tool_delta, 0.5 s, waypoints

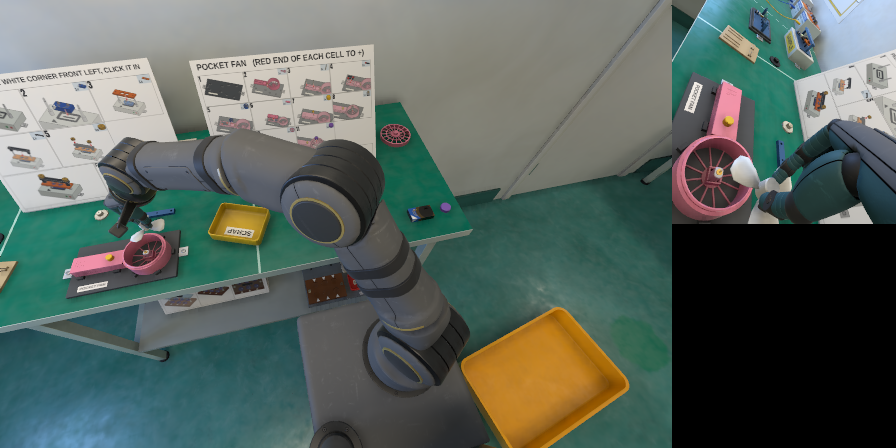R -393 484 312, -1 100 0, -94 -1 35, 4, tips 13 28 105, 13 52 106, 5 37 57. Base. Camera 600, 0 84 54, 100 0 0

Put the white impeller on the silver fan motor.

R533522542499500493496t501505498i501495498m500500498
